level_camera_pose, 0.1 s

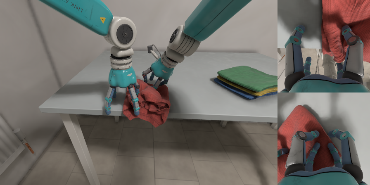R 54 248 475, -36 84 40, 93 37 6, 34, tips 0 -24 123, 24 0 123, 0 24 123, -23 0 124. L -48 253 344, 0 100 1, 74 -1 68, 111, tips 0 61 126, 63 0 126, 0 -63 127, -61 0 127. Base. Head 0 32. Camera 275, 0 53 85, 100 0 0
R514562369464584540593537506034t500500500i500500500m500500500r500500500 L488563336500600501574499568111t500500500i500500500m500500500r500500500 B500500500 E500500

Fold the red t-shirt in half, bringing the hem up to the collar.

R514563369464584540593537506038i501500500m500504500r499500501 L488564335500600500574500567126t500524490i511500496m500490496r486500495
